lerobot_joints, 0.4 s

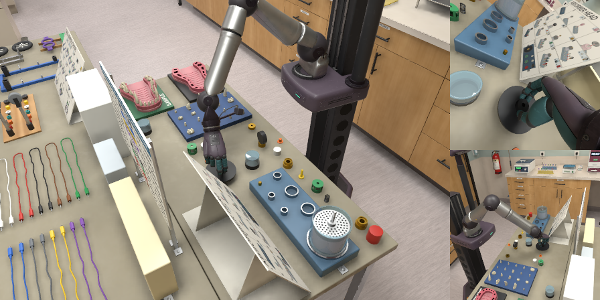R joints 4 53 27 91 29 28 -93, 541 243 44, 0 0 -100, 19 98 0, 23, tips 15 27 124, 24 65 125, 6 66 125, -9 40 58, -21 40 53. Torso joints 677. Base. Camera 792 1080 923, -23 -70 -67, -94 35 -5
{"j1.pos": 3.9, "j2.pos": 52.8, "j3.pos": 27.1, "j4.pos": 91.0, "j5.pos": 28.8, "j6.pos": 27.6, "j7.pos": -93.2, "grip.pos": 24, "thumb_x.pos": 14.8, "thumb_y.pos": 27.4, "thumb_z.pos": 124.4, "index_x.pos": 24.1, "index_y.pos": 64.9, "index_z.pos": 125.1, "middle_x.pos": 5.7, "middle_y.pos": 66.2, "middle_z.pos": 125.2, "ring_x.pos": -9.4, "ring_y.pos": 40.0, "ring_z.pos": 57.8, "little_x.pos": -21.1, "little_y.pos": 40.0, "little_z.pos": 52.6, "t1.pos": 676.8, "forward.pos": 0.0, "left.pos": 0.0, "turn_left.pos": 0.0}

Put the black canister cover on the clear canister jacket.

{"j1.pos": 3.3, "j2.pos": 49.1, "j3.pos": 26.1, "j4.pos": 91.4, "j5.pos": 29.6, "j6.pos": 30.3, "j7.pos": -91.7, "grip.pos": 9, "thumb_x.pos": 16.2, "thumb_y.pos": 44.5, "thumb_z.pos": 119.5, "index_x.pos": 22.2, "index_y.pos": 56.0, "index_z.pos": 123.1, "middle_x.pos": 5.9, "middle_y.pos": 58.7, "middle_z.pos": 122.6, "ring_x.pos": -10.1, "ring_y.pos": 42.7, "ring_z.pos": 56.0, "little_x.pos": -21.4, "little_y.pos": 41.6, "little_z.pos": 50.9, "t1.pos": 677.1, "forward.pos": -0.2, "left.pos": 0.0, "turn_left.pos": 0.0}
